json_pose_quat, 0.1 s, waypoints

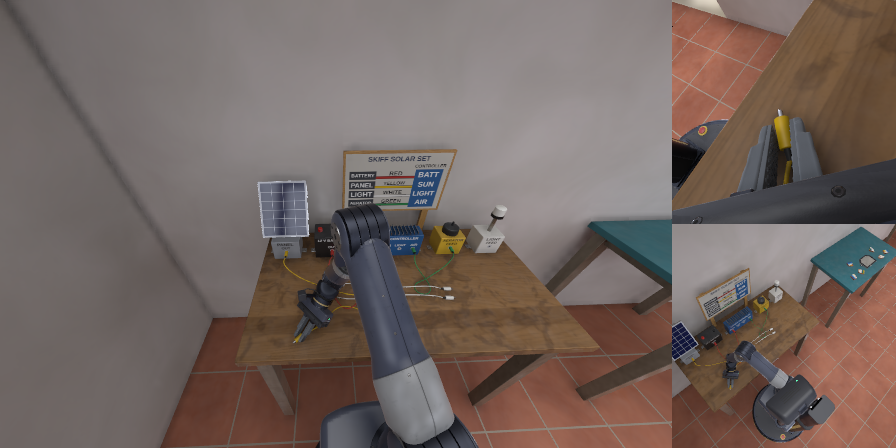R 377 248 16, -49 54 -69, 74 68 0, 12. Base. Camera 27 149 754, 78 -4 -62, -5 -100 0
{"arm": {"position": [0.377, 0.248, 0.016], "rotation": [0.363, -0.368, -0.841, -0.160], "gripper": 0.012}, "base": [0.000, 0.000, 0.000]}

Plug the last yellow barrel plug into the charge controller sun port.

{"arm": {"position": [0.380, 0.247, 0.033], "rotation": [0.361, -0.369, -0.841, -0.162], "gripper": 0.000}}
